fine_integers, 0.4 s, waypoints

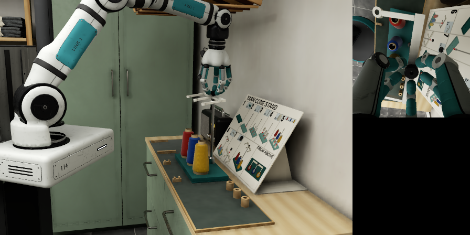R 422 496 308, -6 9 -99, 98 -21 -7, 35, tips 0 -25 146, 24 -8 146, 15 21 146, -15 21 146, -24 -8 146. Base. Camera 691 -740 463, -31 93 -20, 95 32 1
42231,49634,30754,-23608,-19071,-223,3526,0,-2537,14639,2431,-816,14649,1514,2083,14621,-1509,2089,14621,-2417,-827,14650,0,0,0

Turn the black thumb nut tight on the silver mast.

42206,49632,30758,-13523,-27359,-779,3553,0,-2548,14638,2516,-770,14645,1504,2058,14615,-1554,2081,14624,-2496,-882,14662,32,-42,0
